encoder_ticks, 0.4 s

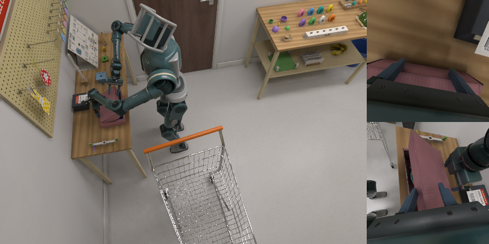R joints 82 39 -110 117 43 -34 3, 425 -9 948, 35 59 -73, 90 1 44, 53. L joints 71 11 -93 60 68 -69 54, 571 52 859, 17 0 -99, 0 -100 0, 110. Torso joints 472. Base. Camera 39 1155 2412, -5 -49 -87, -98 18 -4
2980,2486,793,3383,2537,1661,2077,53,2853,2168,992,2727,2826,1261,2663,110,472,0,0,2048

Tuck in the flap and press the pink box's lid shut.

2948,2470,778,3344,2485,1682,2094,52,2853,2166,989,2728,2827,1256,2658,110,471,0,0,2048
